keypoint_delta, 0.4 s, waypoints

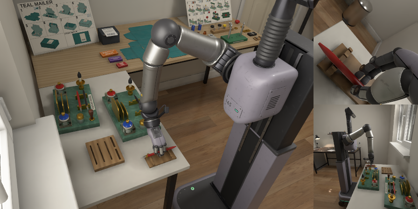R 56 829 675, 0 100 0, 42 0 -91, 9, tips 13 29 105, 20 50 105, 6 50 105, -9 34 55. Base. Camera 854, 4 65 76, 100 -6 0

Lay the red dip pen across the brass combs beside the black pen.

R501502500502499492495499508t501509497i499495499m499496499r500500499 B500500500
